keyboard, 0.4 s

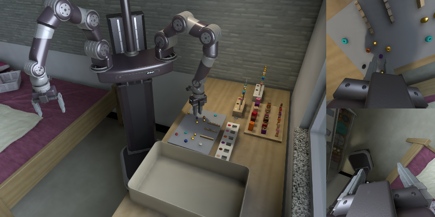R -556 651 900, 0 100 0, -97 0 -26, 94. L 171 893 1165, 0 100 1, -90 0 -43, 23. Base. Camera 951, -3 59 81, 100 4 0

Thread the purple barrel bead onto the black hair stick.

L> a1 f1
